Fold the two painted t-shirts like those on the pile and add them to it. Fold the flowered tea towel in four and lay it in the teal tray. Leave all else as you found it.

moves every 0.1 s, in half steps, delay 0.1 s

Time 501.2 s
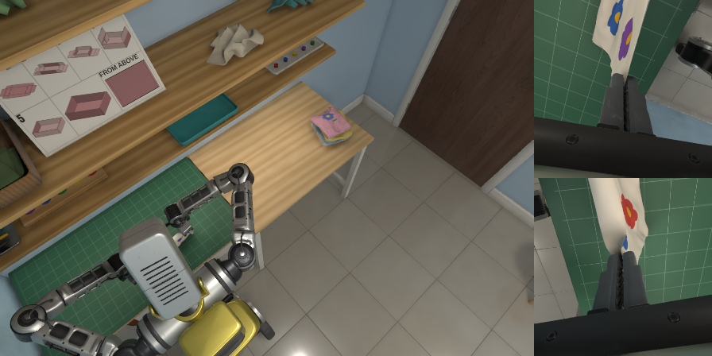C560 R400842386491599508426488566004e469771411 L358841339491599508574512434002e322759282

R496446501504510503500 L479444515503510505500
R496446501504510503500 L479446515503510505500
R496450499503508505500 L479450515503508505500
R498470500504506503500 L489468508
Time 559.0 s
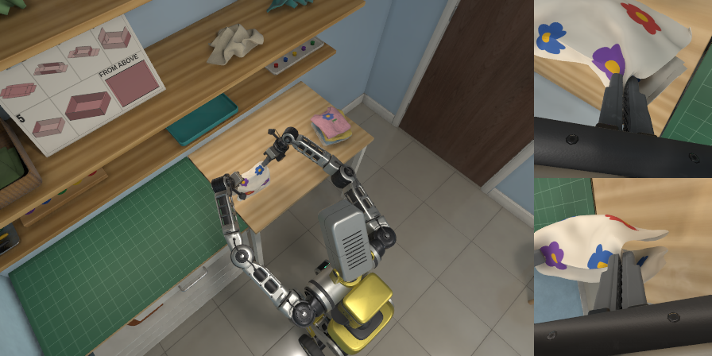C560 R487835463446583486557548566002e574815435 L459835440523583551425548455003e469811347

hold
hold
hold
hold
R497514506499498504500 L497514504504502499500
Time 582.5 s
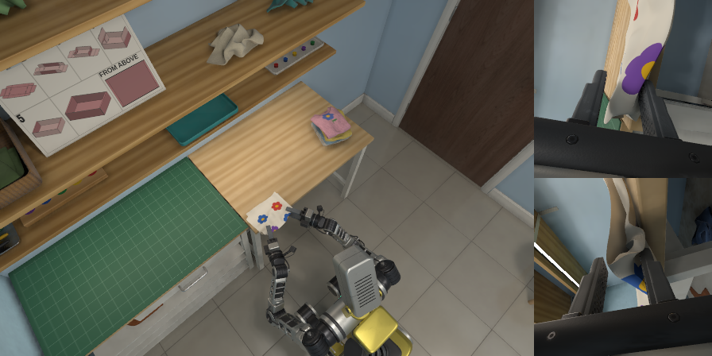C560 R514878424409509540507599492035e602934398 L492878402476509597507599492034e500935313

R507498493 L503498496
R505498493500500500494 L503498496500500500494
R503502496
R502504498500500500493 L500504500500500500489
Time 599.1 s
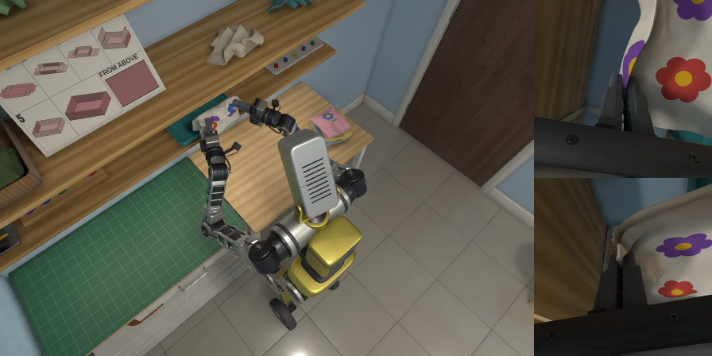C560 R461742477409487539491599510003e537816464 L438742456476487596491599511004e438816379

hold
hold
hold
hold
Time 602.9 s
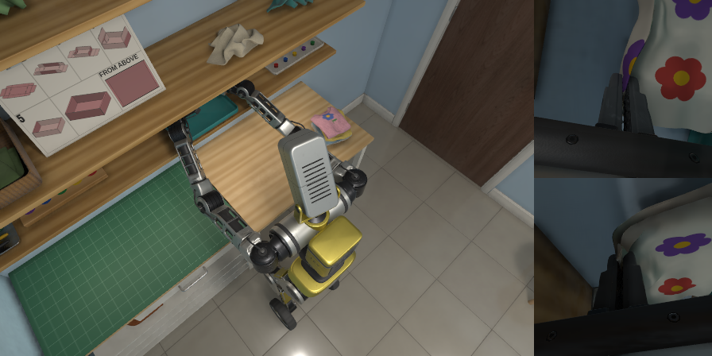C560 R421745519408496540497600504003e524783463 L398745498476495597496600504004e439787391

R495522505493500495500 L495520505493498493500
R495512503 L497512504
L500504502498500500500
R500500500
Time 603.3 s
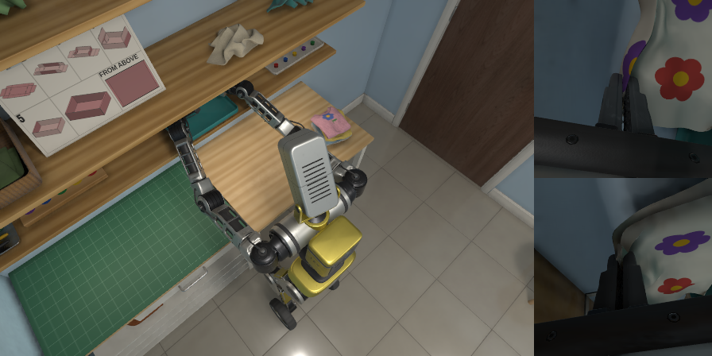C560 R420748520408500540500600500003e523782462 L397748499475500597500600500004e439786392

hold
hold
hold
hold
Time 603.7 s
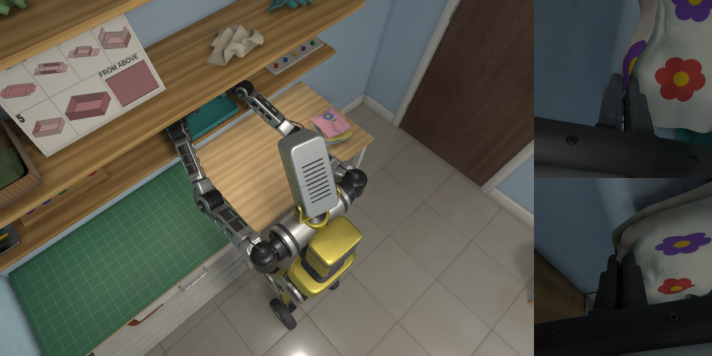C560 R420748520408500540500600500003e523782462 L397748499475500597500600500004e439786392

hold
hold
hold
hold
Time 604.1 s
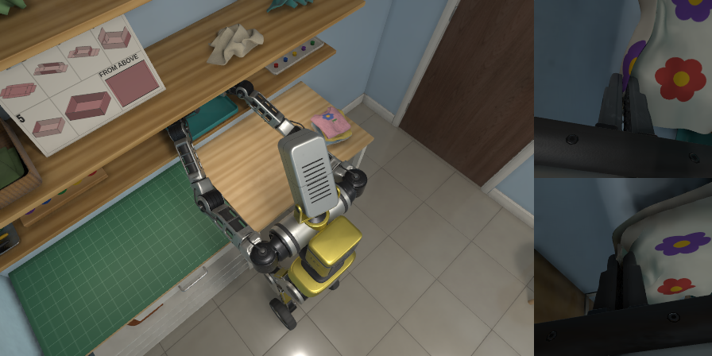C560 R420748520408500540500600500003e523782462 L397748499475500597500600500004e439786392

hold
hold
hold
R505504493497500495500 L505506493496500497500
R512510488491500492500 L510510487493500493500
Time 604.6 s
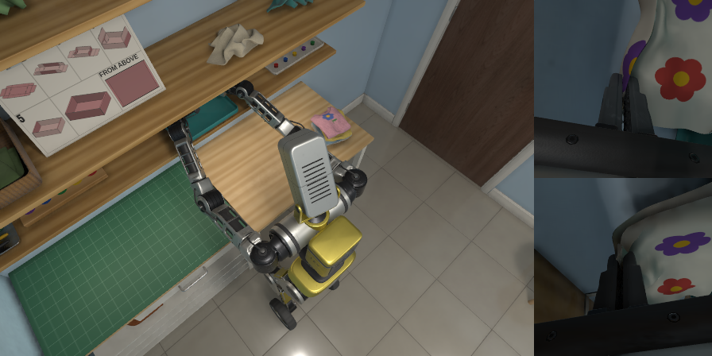C560 R420748520408500540500600500003e523782462 L397748499475500597500600500004e439786392

R515512484489500492500 L513512484491500492500
R513512484491500492500 L515512484489500492500
R513510484491500492500 L515512484489500490500e499512496
R513512484489500492500 L513510484491500490500e498510498
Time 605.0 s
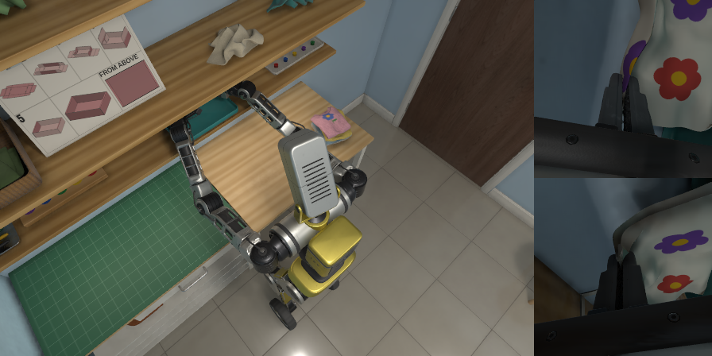C560 R423750517409507540505600494003e525785464 L400751496475507597505600494004e438789390

R515514484489500490500 L515512484491502492500e497510495
R515514482489500490500 L515514482489500492500e496508497
R515514480489500492500 L515514480489500490500
R515514480489500492500 L517514481489500490500
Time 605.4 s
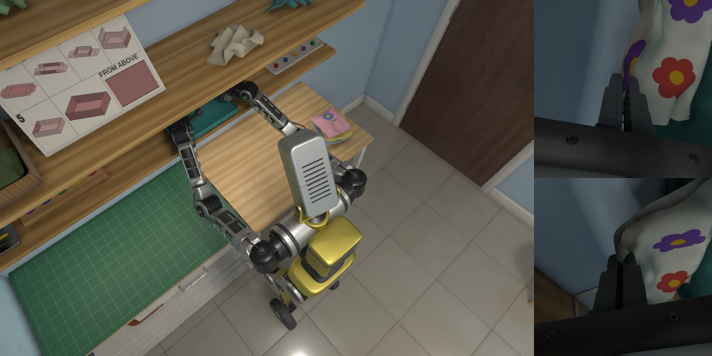C560 R426753514410516539512598486003e526788465 L403753492476516596511598487004e437791389

R515514480489500490500 L517514483489500492500
R515514480489500490500 L515514482487500492500
R517514483489500490500 L515516482487500490500
R515516484489500490500 L515516482489500490500
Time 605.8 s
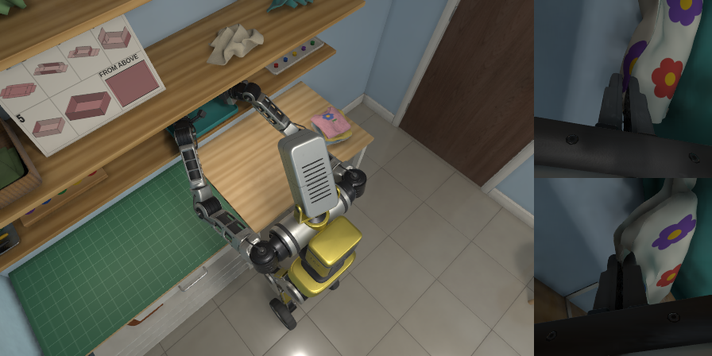C560 R430756509411525538518596478003e527790465 L406756488477525594518596479004e436793388

R513518484489498490500 L515518484489500490500
R513518484489498490500 L513516484489502490500
R515516484489500492500 L513516484489502492500
R512514486491500492500 L512514486489500492500
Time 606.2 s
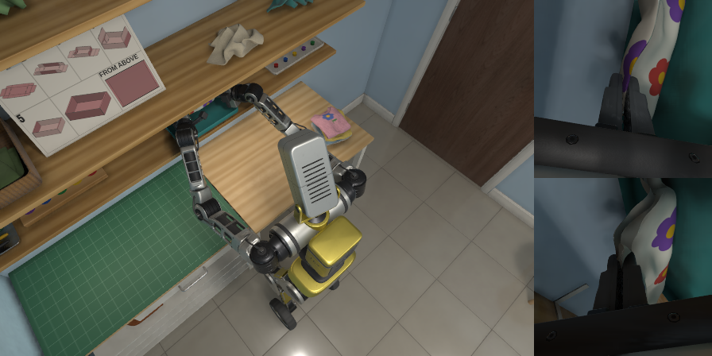C560 R433760506413534535525592471003e528791466 L409760485480534592525592471004e435793387

R508510491495500495500 L510510491
R503504496496500497500
hold
hold
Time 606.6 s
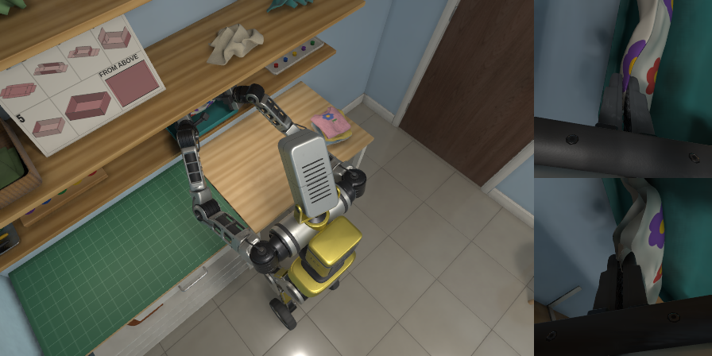C560 R435762504414539533528590467003e528792466 L411762482481539590528590467004e435794386

hold
R503506494496500497500 L503506494497500495500
R508514489493500493500 L508514489491500492500
R510516487491500492500 L510518487491500492500
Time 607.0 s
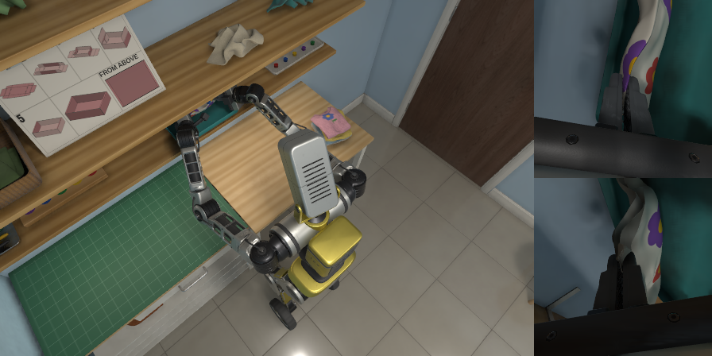C560 R435763503415540533529589466003e528792466 L412762482482540590529589466004e435794386

R510518489491500492500 L510518489491500492500
R510518491491500492500 L510518489491500492500
R508518491493500493500 L510518491491500492500
R508518491493500493500 L508520491491500494500
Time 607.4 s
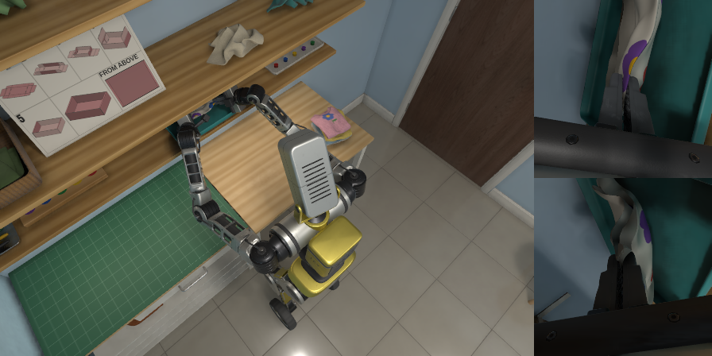C560 R437766501417547530534585460003e529793466 L414766480484547587534585460004e434794385

R508518491493500493500 L507518493493500495500
R505510495 L505510495e504506503
R502504498 Le505504505
hold
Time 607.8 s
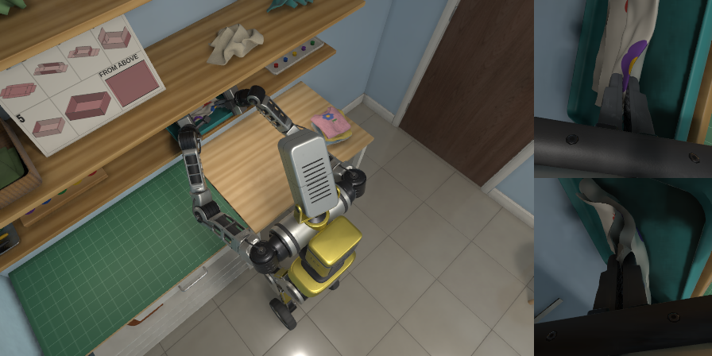C560 R438770499419552528537582456003e529794466 L415770478485551585537582456004e435796385

hold
R500500500500500500510 L500500500500500500510
R500500500500500500505 L500500500500500500504
R500500500500500500507
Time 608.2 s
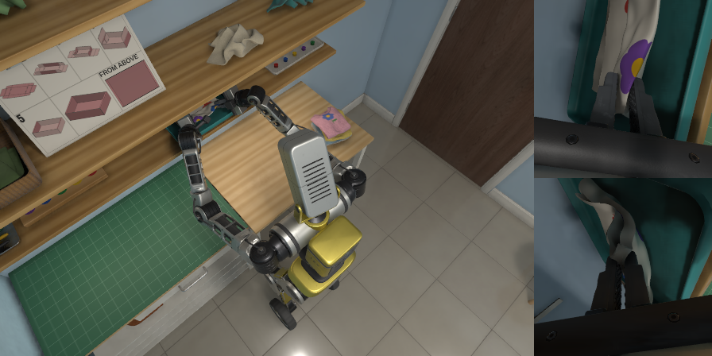C560 R438770499419552528537582457009e529794466 L415770478485551585537582456014e435796386

L500500500500500500506
R500498500
hold
R500498500500500500507 L500498500500500500507
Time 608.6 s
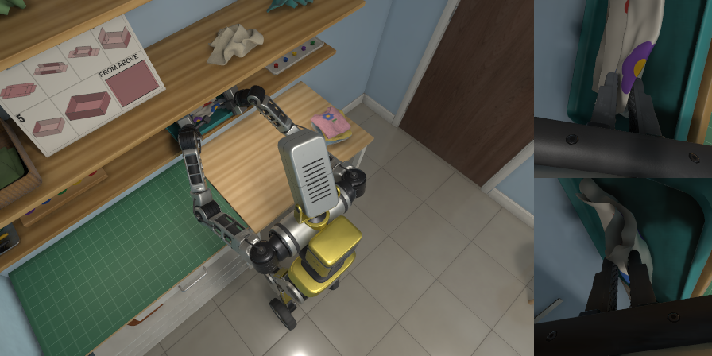C560 R438769499419552528537582457013e529794466 L415770478486551585537582456013e435796386

hold
R502500498 L499500496
R513498504 L492498485
R529496511 L486496473
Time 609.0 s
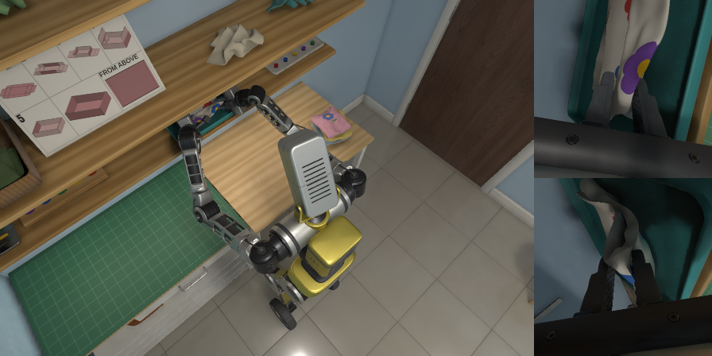C560 R439769499419552528537582457020e529794466 L415769477486551585537582456020e435796385

R535494512 L483494469
R535494510500500500503 L483494469500500500503
R532488503 L491488468
R533482497 L499482467
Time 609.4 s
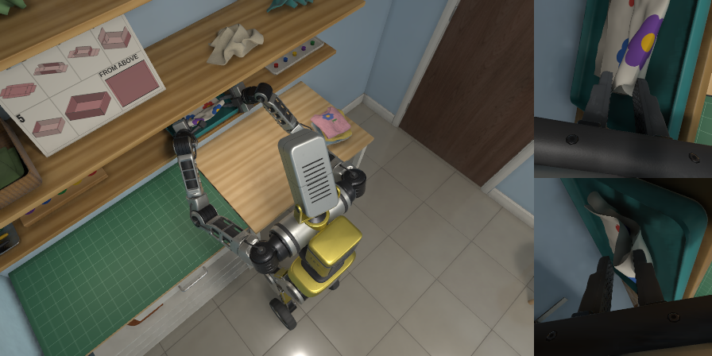C560 R446768501419552528537582457023e533795469 L411768471486551585537582457023e432797382

R533478495 L501476468
R530478493 L501478470
R517488495 L501488482
L501496494
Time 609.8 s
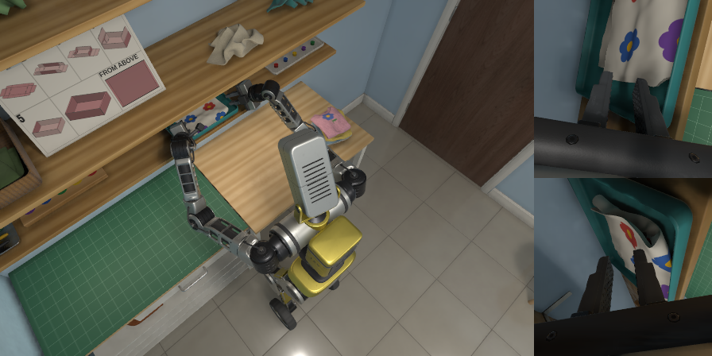C560 R453763500419551528537582457023e536795471 L412763464485551585537582457023e430796379

hold
R500500502
R505498497500500500505 L501500494500500500505
R527492482 L513492470e497508493
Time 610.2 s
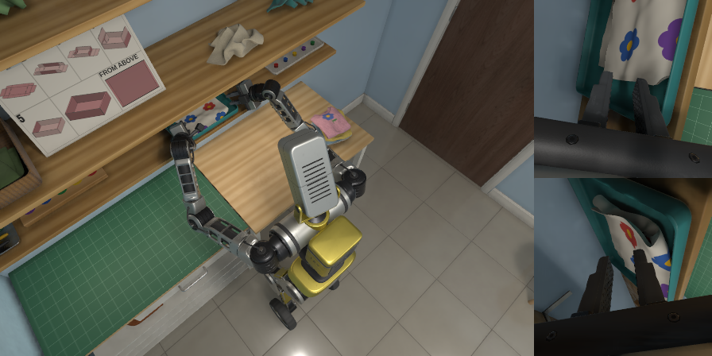C560 R453763500419552528537582457023e536794471 L412763464485551585537582457023e429795379

R552484466500500502508 L525484443500500500506e492512485
R566480458502500502500e536510518 L532480430502500500500e487512478
R568482456502500500519e545502523 L532482428502500500519e479506464
R566498454e555504525 L538498429e472504447
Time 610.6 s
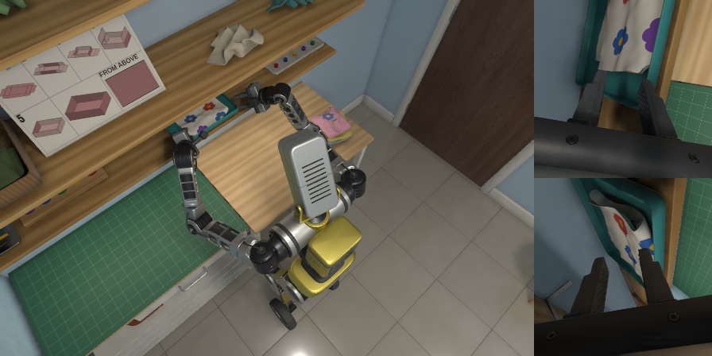C560 R464760493418550529536583457047e540797473 L417760451485550585537583458048e428798375

R567512448498500500520e563506524 L546512430498500500519e470504436
R569520446e575502526 L552518429e470500424
R569520446496498497519e581492525 L554520432496502497519e470492420
R568520444e580488521 L552520431e475488419
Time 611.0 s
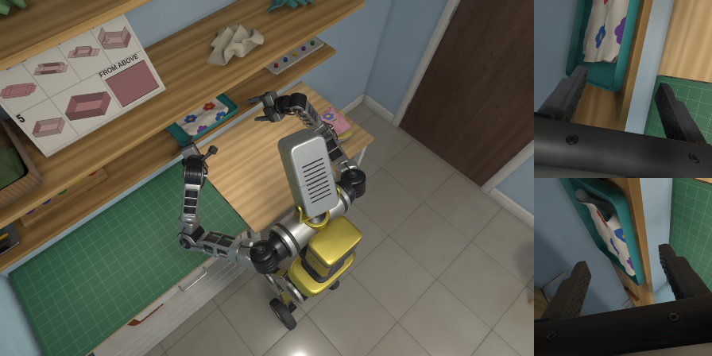C560 R479762482419550529536583457086e554798479 L427762436485550585537583457086e422799362

R568518444496498497519e572486516 L552520431496502497519e482492426
R568518444e575482512 L552520429e489488431
R565518450498500498500e562488506 L549518435498500498500e491488434
R540512468498500498500e530492501 L531512460498500498500
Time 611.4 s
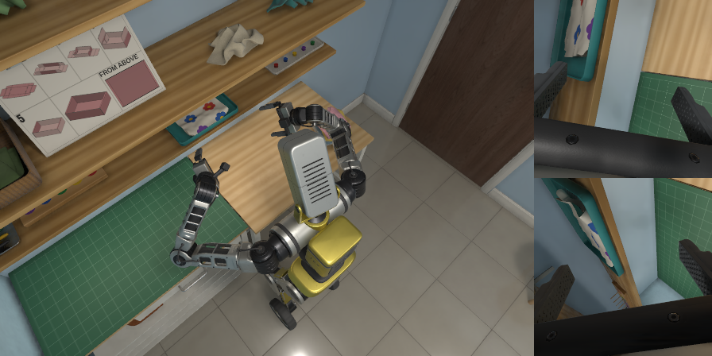C560 R494766470419552528537582456110e571795482 L438766421486552584537582456109e417797346

R512506488 L510504485
L500502500
R500500502
hold
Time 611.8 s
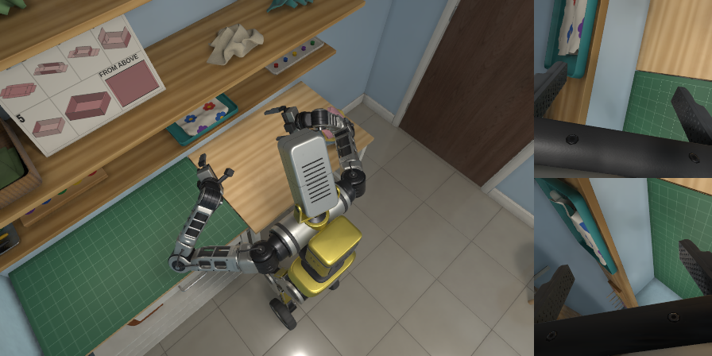C560 R497767467420553527538581455110e575794483 L441767418486553584538581455109e417795341

hold
hold
R500498500
hold
hold
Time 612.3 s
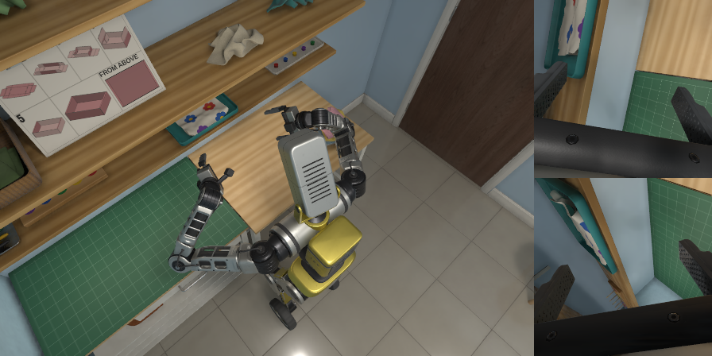C560 R497767467420553527538581455110e575794483 L441767418486553584538581455109e417795341

hold
hold
hold
hold
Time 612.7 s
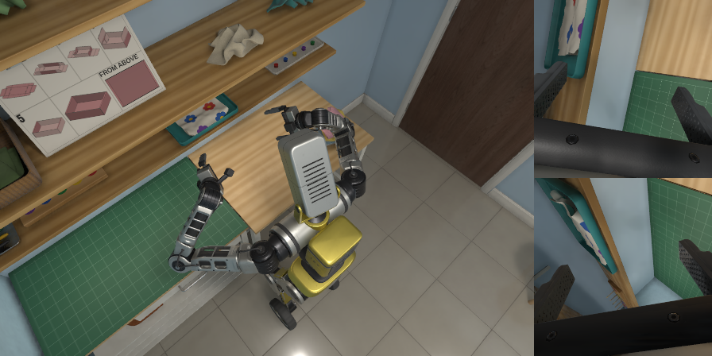C560 R497767467420553527538581455110e575794483 L441767418486553584538581455109e417795341

hold
hold
hold
hold
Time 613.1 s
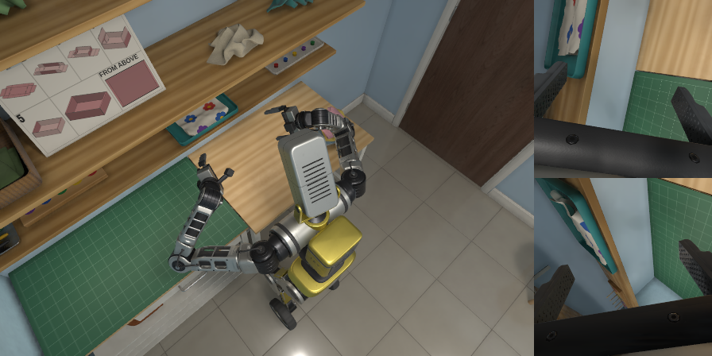C560 R497767467420553527538581455110e575794483 L441767418486553584538581455109e417795341

done
